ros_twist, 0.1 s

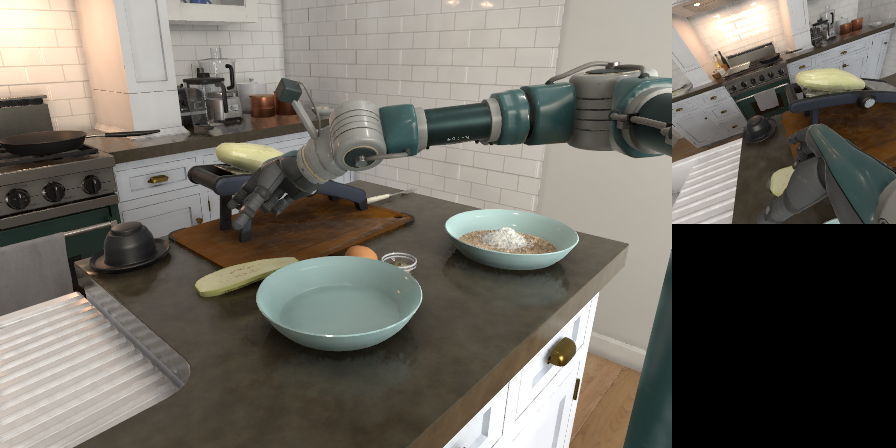R 683 -113 132, 34 69 -64, 87 -49 -7, 72, tips 15 -12 123, 15 106 124, 6 43 74, -10 40 66, -21 39 60. Camera 92 257 362, 67 -66 -35, -70 -71 -2

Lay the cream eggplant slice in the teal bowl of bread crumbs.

twist: {linear: {x: 0.033, y: -0.160, z: -0.056}, angular: {x: -0.23, y: -0.26, z: 0.15}}
gripper: {position: 0.072}
thumb: {thumb_x: 0.000, thumb_y: 0.000, thumb_z: 0.000}
index: {index_x: 0.000, index_y: 0.000, index_z: 0.000}
middle: {middle_x: 0.000, middle_y: 0.000, middle_z: 0.000}
ring: {ring_x: 0.000, ring_y: 0.000, ring_z: 0.000}
little: {little_x: 0.000, little_y: 0.000, little_z: 0.000}
